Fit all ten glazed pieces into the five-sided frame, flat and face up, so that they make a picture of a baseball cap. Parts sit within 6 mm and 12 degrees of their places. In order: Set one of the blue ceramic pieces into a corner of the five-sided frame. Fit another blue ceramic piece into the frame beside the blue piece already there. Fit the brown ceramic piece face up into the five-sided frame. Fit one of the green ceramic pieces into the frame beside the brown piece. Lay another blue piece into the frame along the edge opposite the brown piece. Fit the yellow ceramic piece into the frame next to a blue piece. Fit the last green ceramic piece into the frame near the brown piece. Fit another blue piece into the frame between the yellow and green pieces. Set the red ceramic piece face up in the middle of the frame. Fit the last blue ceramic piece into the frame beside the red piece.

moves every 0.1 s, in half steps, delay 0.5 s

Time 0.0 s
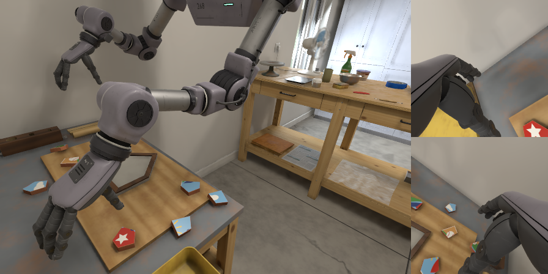C527 R392551443500600500428500431096t515488623i526605624m505606625r484606622l460602603e426529535 L446583324500600500572500569096t515512623i526395624m505394625r484394622l460398603e515542403

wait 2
Rr501490501l500498501
Rr504458494l505476507
Rr505437467l511447495
Rr504449447l512439467
Rr501477457l507461453
Rr500496479l502489465
Rr500499493l499502485
Rr500500495l500501494
hold
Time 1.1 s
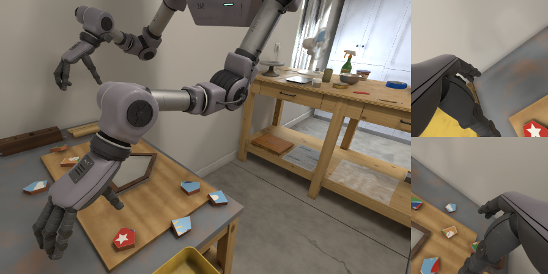C527 R392551443500600500428500431096t515488623i526605624m505606625r489551603l469561606e426529535 L446583324500600500572500569096t515512623i526395624m505394625r484394622l460398603e515542403

R502502494495502496500
R507506488491506492500r500500499
R511508480484510487500
R514508473477514481500
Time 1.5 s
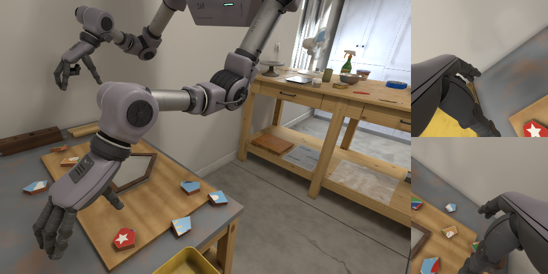C527 R392551443500600500428500431096t515488623i526605624m505606625r489539570l473537563e426529535 L446583324500600500572500569096t515512623i526395624m505394625r484394622l460398603e515542403

R519510464470518476500
R524508458464522468500
R530502450456526462500
R534490445451530456500
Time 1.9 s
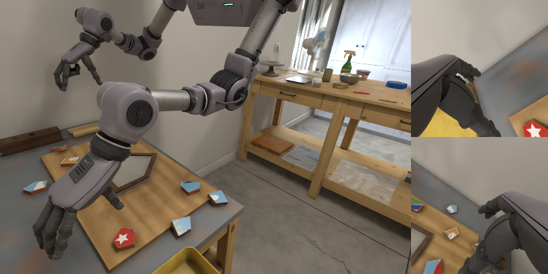C527 R392551442503600497427500432096t515488623i526605624m505606625r489540567l473537560e426529535 L446583325500600500572500569096t515512623i526395624m505394625r484394622l460398603e515542403

R542474441443532447500
R543454440435532440500
R542432444427536428500
R534412458421538419500
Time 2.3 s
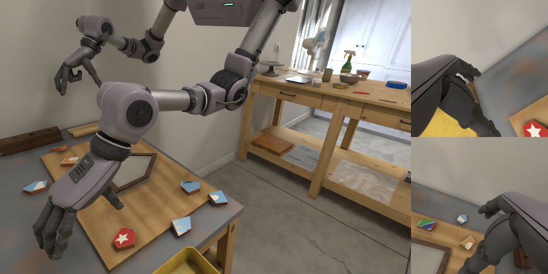C527 R397553433518595474418500442096t515488623i526605624m505606625r489540566l473537560e430532534 L446583324500600500572500569096t515512623i526395624m505394625r484394622l460398603e515542403

R517400475418538411500
R494398498415540401500
R468404521410542392500
R446420549410542389500
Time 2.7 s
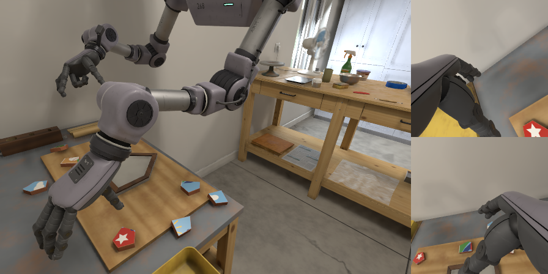C527 R406546419539564433409514460096t515488623i526605624m505606625r489540566l473537560e438537533 L446583325500600500572500569096t515512623i526395624m505394625r484394622l460398603e515542403

R426444574405542385500
R412470596402544386500e573516492
R407504613398548387500e567512490
R411532626397550395500e565512483
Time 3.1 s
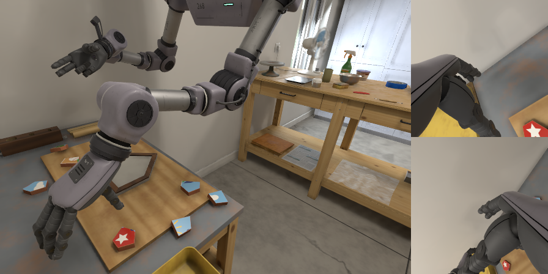C527 R408519413525475406425556465096t515488623i526605624m505606625r489540566l473537560e453543534 L446583324500600500572500569096t515512623i526395624m505394625r484394622l460398603e515542403

R425562629398552403500
R441588627402556408500
R462604618405560416500
R484612597413562423500
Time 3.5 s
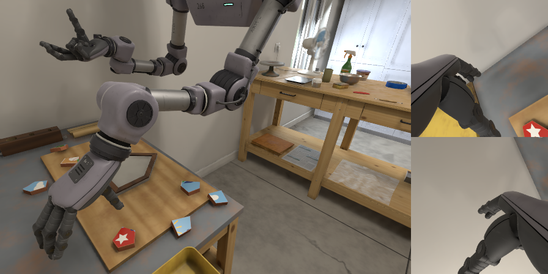C527 R392508428463429440462570440096t515488623i526605624m505606625r489540566l473537560e464545534 L446583324500600500572500569096t515512623i526395624m505394625r484394622l460398603e515542403

R499612571423560430500
R512612543429558432500
R518610512433552433500
R523602478439546433500
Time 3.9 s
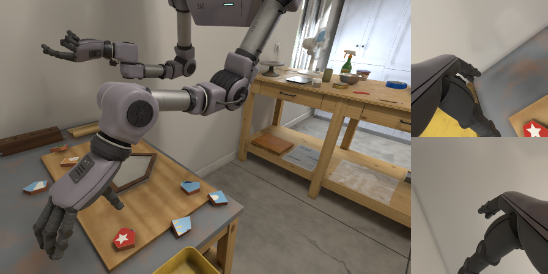C527 R373521459409462513473533410096t515488623i526605624m505606625r489540566l473537560e475547531 L446583325500600500572500569096t515512623i526395624m505394625r484394622l460398603e515542403

R523586446446538436500
R523568424452528441500
R522548418459520449500
R524534416466516452500
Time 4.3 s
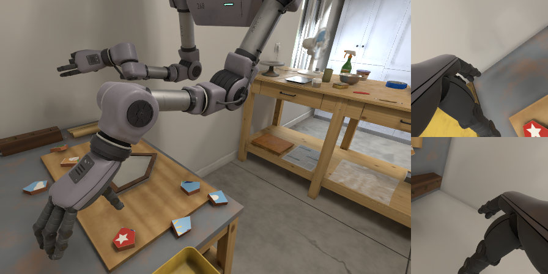C527 R372548477423532555443502418096t515488623i526605624m505606625r489540566l473537560e481550521 L446583325500600500572500569096t515512623i526395624m505394625r484394622l460398603e515542403

R524520422473512457500
R525510430478508464500
R523504442481504469500
R519500454486502476500
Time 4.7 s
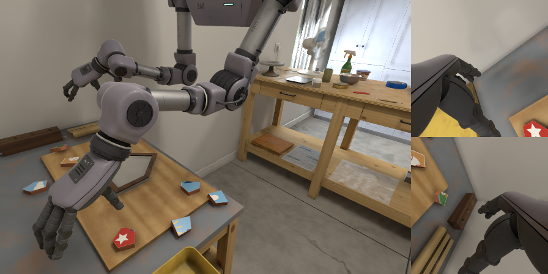C527 R379570467466581548422504437096t515488623i526605624m505606625r489540566l473537560e475552505 L446583324500600500572500569096t515512623i526395624m505394625r484394622l460398603e515542403

R513498467491502482500
R509498479495500491500
hold
R501500498498500499500
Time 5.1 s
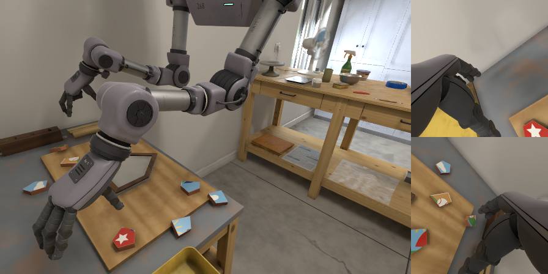C527 R386576449498595530420516443096t515488623i526605624m505606625r489540566l473537560e468552491 L446583324500600500572500569096t515512623i526395624m505394625r484394622l460398603e515542403

hold
hold
R499516502t500502501i500498501m500498500 L517508504
R499536502t500506501i499495501m500494500 L537516509498498499500
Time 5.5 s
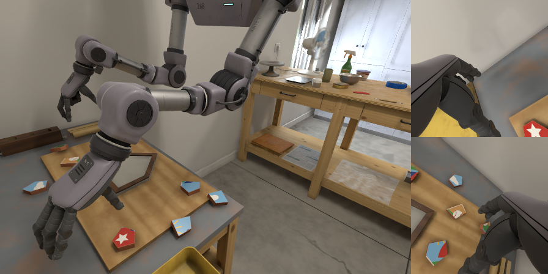C527 R390576441512597522422523442096t515488623i526605624m505606625r489540566l473537560e465551486 L446583324500600500572500569096t515512623i526395624m505394625r484394622l460398603e515542403

R500568503t500509501i499491501m500491500 L569528517498496496500
R497592500t500510501i499490500m500489500 L595534525497494495500
R500606500t500510500i499490500m500489500 L613534534495494493500
R500606500500500500500t500510500i499490500m500489500 L617528540495496493500
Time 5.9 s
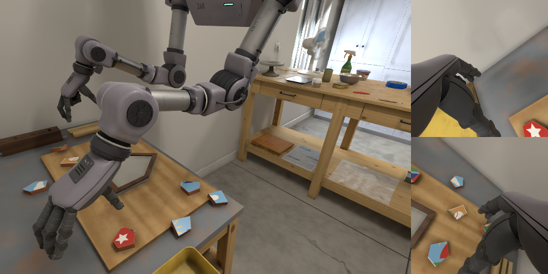C527 R389576441512597522422523442096t515488623i526605624m505606625r489540566l473537560e465551487 L446583325500600500572500569096t515512623i526395624m505394625r484394622l460398603e516543403

R500582500t500511500i499490500m500489500 L614520543495496493500
R500552500t500504500i500499500m500498500 L609512544495498493500
R500524500t500516499i500494500m500493499r500501498l500501498 L605502548495500493500
R500508500t500501500i500498500m500498500r500501500l500501500 L605494551495500493500
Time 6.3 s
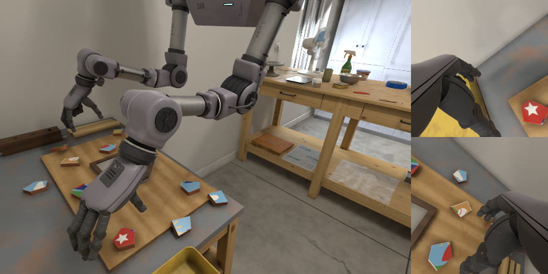C527 R389589441512597522422523442085t515497624i525596626m505597625r489540566l473537560e466551490 L460588328502600498570500571096t515512623i526395624m505394625r484394622l460398603e525547408

Rt500502500i500496500m500496500 L600486552495500493500
Rr500500501l500500501 L596480554496502492500
L589472556496504492500
L578468553495504493500
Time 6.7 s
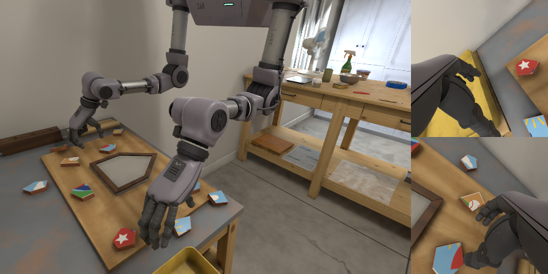C527 R389606441513597522422524442062t515508624i524585626m505585625r489540566l473537560e467551491 L485592337507600494568500573096t515512623i526395624m505394625r484394622l460398603e546552421

L557474541498504496500
L534484525500502497500
L514492508
hold
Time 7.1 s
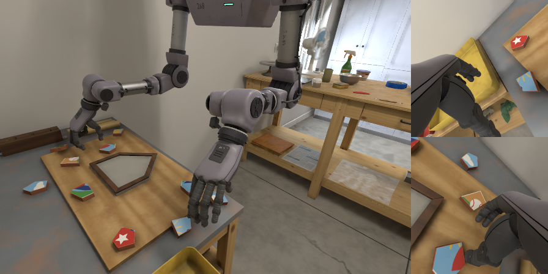C527 R389607441513597522422523442054t515512624i524582626m505582625r489541566l473538560e467551491 L509589349512599489569499572096t515512623i526395624m505394625r484394622l460398603e572548436

hold
L500500500
hold
B499500504
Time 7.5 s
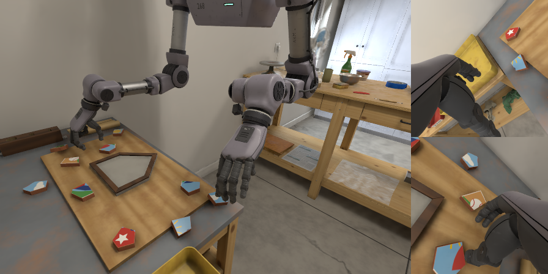C527 R389607442513597522422523442054t515513624i524582626m505581625r489541566l473538560e467551491 L520584356514598487571499571096t515512623i526395624m505394625r484394622l460398603e581544441

B497500512
B494500521
B492500530
B490499538
B488499544
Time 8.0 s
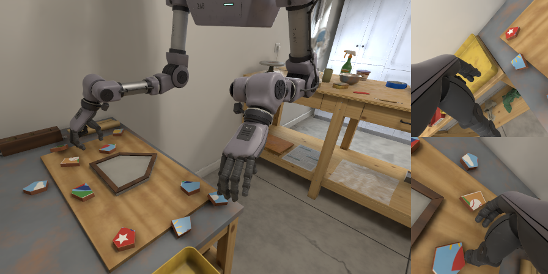C527 R389607441512597522422523442054t515513624i524582626m505581625r489541566l473538560e467551491 L521584357514598487570499571096t515512623i526395624m505394625r484394622l460398603e582544441

B486499552
B484499559
B483499565
B482498570
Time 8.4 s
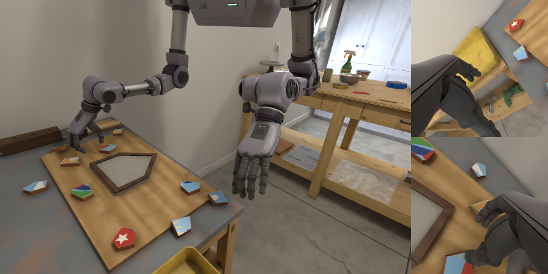C527 R393607434511597523426523436054t515513624i524582626m505581625r489541566l473538560e467551490 L530584359515598488565499576096t515512623i526395624m505394625r484394622l460398603e585544447

B481498573
B479498577
B478498580
B478498581
